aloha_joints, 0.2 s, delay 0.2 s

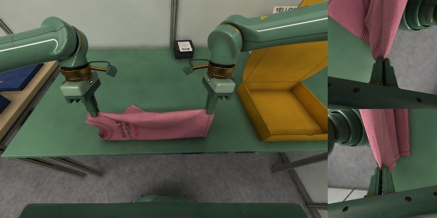R joints 124 33 -121 109 -85 91 -56, 407 -151 159, -30 0 -95, 95 3 -30, 4. L joints 100 51 -89 114 148 -122 17, 397 227 158, -30 0 -95, -95 -3 30, 4. Torso joints 278. Base. Head 0 54. Camera 164 0 503, 58 0 -81, 0 -100 0
[1.738, 0.899, -1.561, 1.983, 2.576, -2.129, 0.303, 0.03, 2.167, 0.577, -2.104, 1.897, -1.484, 1.580, -0.984, 0.03, 0.278, 0.000, 0.000, 0.000, -0.002, 0.949]

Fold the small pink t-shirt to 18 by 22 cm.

[1.693, 0.836, -1.570, 1.833, 2.571, -2.150, 0.228, 0.04, 2.105, 0.527, -2.123, 1.753, -1.472, 1.604, -1.090, 0.05, 0.278, 0.000, 0.000, 0.000, -0.005, 0.948]
